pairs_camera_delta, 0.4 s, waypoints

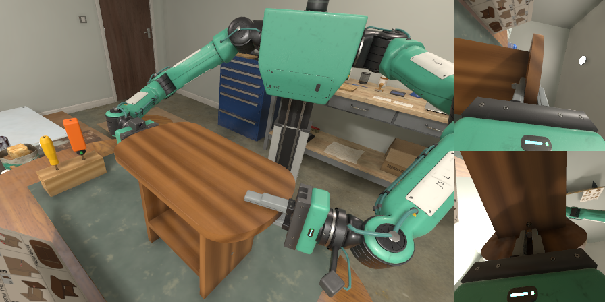R -178 -10 617, 75 38 -55, 67 -37 65, 13. L 44 94 426, -93 -24 27, 6 -85 -53, 18. Base. Camera 772, 6 -85 -53

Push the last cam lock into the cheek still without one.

R: position x=-1 y=+4 z=+1 grip=-4 | L: position x=-1 y=+4 z=+3 rotation rx=+0.2 ry=-0.1 rz=+0.0 grip=-18 | base forward=+0 left=+0 turn_left=+0.0
